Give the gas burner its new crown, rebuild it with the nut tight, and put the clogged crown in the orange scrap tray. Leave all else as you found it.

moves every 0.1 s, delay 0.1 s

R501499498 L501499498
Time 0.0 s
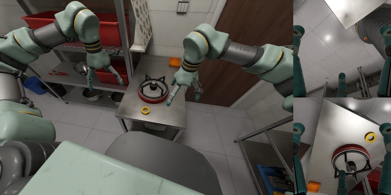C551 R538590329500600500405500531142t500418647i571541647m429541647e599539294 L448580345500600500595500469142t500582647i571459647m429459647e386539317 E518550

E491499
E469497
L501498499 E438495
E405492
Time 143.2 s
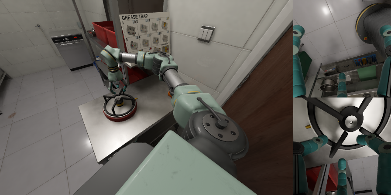C545 R451609381500600500401500514067t500458647i536521647m465520647e519554361 L372582234500600500569500572142t500582647i571459647m429459647e371541166 E453545

R543453485i502501500
R550461483
R555470481
R557478480
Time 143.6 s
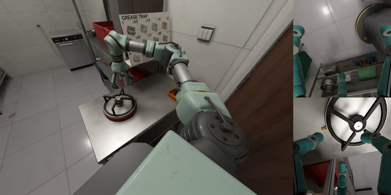C545 R462593377499600501401499514080t500452646i541524647m459524647e531545362 L372582234500600500569500572142t500582647i571459647m429459647e371541166 E453545

R551486482
R541491485
R526495490
hold
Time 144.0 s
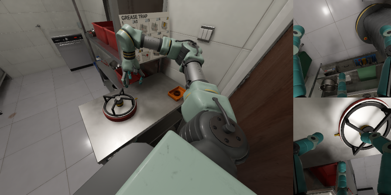C545 R478588371499600501401499514080t500452646i541524647m459524647e547544361 L372582235500600500569500572142t500582647i571459647m429459647e371541166 E453545

hold
hold
hold
hold
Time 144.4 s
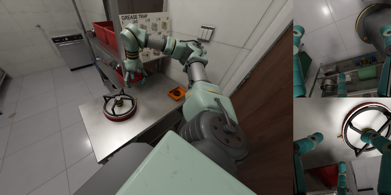C545 R482587370500600500401500514080t500452646i541524647m459524647e550544360 L372582235500600500569500572142t500582647i571459647m429459647e371541166 E453545

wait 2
R501499499
R502500500
hold
R502500499
hold
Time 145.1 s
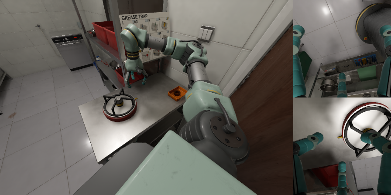C545 R482588370500600500401500514080t500452646i541524647m459524647e550544360 L372582235500600500569500572142t500582647i571459647m429459647e371541166 E453545

hold
hold
hold
hold
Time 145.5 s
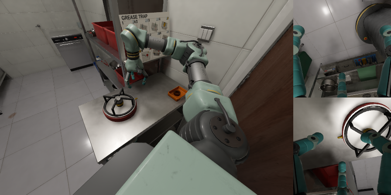C545 R482588370500600500401500514080t500452646i541524647m459524647e550544360 L372582235500600500569500572142t500582647i571459647m429459647e371541166 E453545

hold
hold
hold
hold
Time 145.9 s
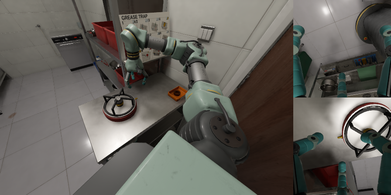C545 R482588370500600500401500514080t500452646i541524647m459524647e551544360 L372582235500600500569500572142t500582647i571459647m429459647e371541166 E453545

done
